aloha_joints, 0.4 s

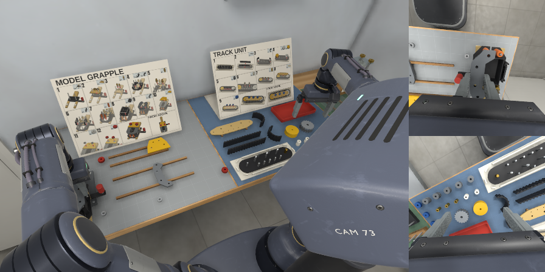R joints 0 12 -28 76 -12 83 -7, 410 -454 161, 0 0 -100, 34 94 0, 110. L joints 12 7 -3 91 -19 77 -11, 403 384 130, 1 0 -100, 0 100 0, 27. Torso joints 411. Base. Camera -43 204 749, 61 -29 -73, -39 -92 4
[0.212, 0.124, -0.047, 1.589, -0.340, 1.339, -0.198, 0.25, -0.003, 0.215, -0.494, 1.334, -0.207, 1.456, -0.117, 1.00, 0.411, 0.000, 0.000, 0.000]

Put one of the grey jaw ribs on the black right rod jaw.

[0.210, 0.124, -0.047, 1.594, -0.341, 1.342, -0.194, 0.00, -0.003, 0.213, -0.494, 1.335, -0.207, 1.457, -0.118, 1.00, 0.411, 0.000, 0.000, 0.000]
